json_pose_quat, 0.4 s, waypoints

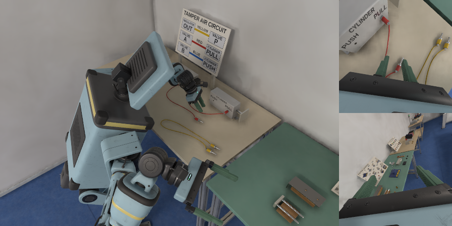R 271 -629 456, 70 -67 -26, -72 -67 -20, 110. L 545 48 88, 36 -33 -87, -69 -72 -1, 35. Base. Camera 58 -871 1065, 22 68 -70, 94 -34 -4
{"right": {"position": [0.271, -0.629, 0.456], "rotation": [0.169, 0.702, -0.370, 0.585], "gripper": 0.110}, "left": {"position": [0.545, 0.048, 0.088], "rotation": [0.091, 0.897, -0.362, 0.236], "gripper": 0.035}, "base": [0.000, 0.000, 0.000]}

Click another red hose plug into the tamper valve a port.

{"left": {"position": [0.516, 0.065, 0.086], "rotation": [0.124, 0.838, -0.486, 0.217], "gripper": 0.038}}
